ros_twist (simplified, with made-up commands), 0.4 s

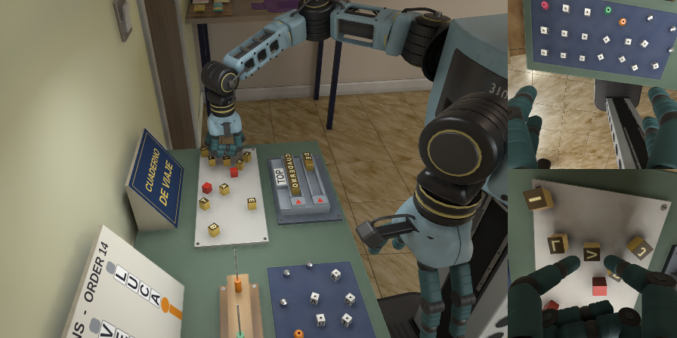R 521 -325 919, -1 0 -100, -100 -2 1, 24, tips 18 -20 131, 19 20 131, -19 -19 81, -19 12 105. L 361 241 1091, 0 0 -100, 0 -100 0, 112, tips 19 66 131, 19 -66 131, -19 -66 131, -19 66 131. Base. Camera 607 480 1504, -15 -77 -62, -98 21 -3

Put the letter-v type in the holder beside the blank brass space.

right_twist: {linear: {x: -0.001, y: -0.001, z: -0.013}, angular: {x: 0.01, y: 0.01, z: 0.00}}
right_gripper: {position: 0.024}
right_thumb: {thumb_x: 0.000, thumb_y: 0.000, thumb_z: 0.000}
right_index: {index_x: 0.000, index_y: 0.000, index_z: 0.000}
right_middle: {middle_x: 0.000, middle_y: 0.000, middle_z: 0.000}
right_ring: {ring_x: 0.000, ring_y: 0.000, ring_z: 0.000}
left_twist: {linear: {x: -0.001, y: 0.000, z: 0.000}, angular: {x: 0.00, y: 0.00, z: 0.00}}
left_gripper: {position: 0.112}
left_thumb: {thumb_x: 0.000, thumb_y: 0.000, thumb_z: 0.000}
left_index: {index_x: 0.000, index_y: 0.000, index_z: 0.000}
left_middle: {middle_x: 0.000, middle_y: 0.000, middle_z: 0.000}
left_ring: {ring_x: 0.000, ring_y: 0.000, ring_z: 0.000}
cmd_vel: {linear: {x: 0.000, y: 0.000}, angular: {z: 0.000}}
